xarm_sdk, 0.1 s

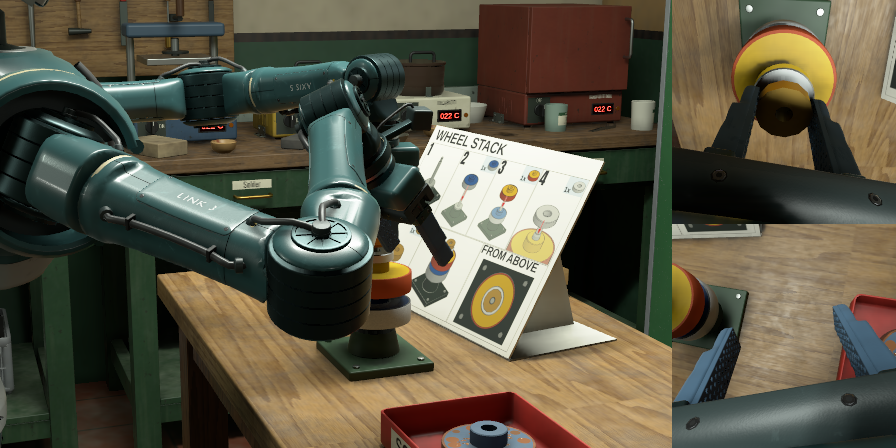R 469 -186 205, 58 18 -79, 30 -95 0, 76. L 505 -6 176, 1 1 -100, 97 -26 1, 40. Base. Camera -119 -1277 513, 40 89 -22, 91 -41 0
right.set_servo_cartesian([469.4, -186.0, 204.7, 179.9, -37.5, 17.5])
right.set_gripper_position(590)
left.set_servo_cartesian([504.5, -6.3, 176.3, 179.6, -0.4, 74.8])
left.set_gripper_position(310)
base.move(0.0, 0.0, 0.0)

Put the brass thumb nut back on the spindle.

right.set_servo_cartesian([469.8, -186.2, 204.5, 180.0, -37.4, 17.5])
left.set_servo_cartesian([505.0, -5.5, 175.3, 180.1, -0.6, 46.5])
left.set_gripper_position(3)
base.move(-0.2, 0.0, 0.0)
